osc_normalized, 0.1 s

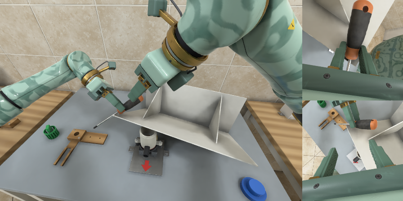R 442 61 321, 31 53 -79, 86 -50 0, 65. L 515 160 184, -28 -74 -61, -78 -20 60, 27. Base. Head 8 39. Camera 193 12 488, 77 10 -63, 13 -99 0

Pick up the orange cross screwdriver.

[0.000, 0.000, 0.000, 0.000, 0.000, 0.000, -0.18, -0.019, -0.011, 0.018, -0.090, -0.116, -0.117, 1.00, 0.000, 0.000, 0.000, 0.000, 0.000]
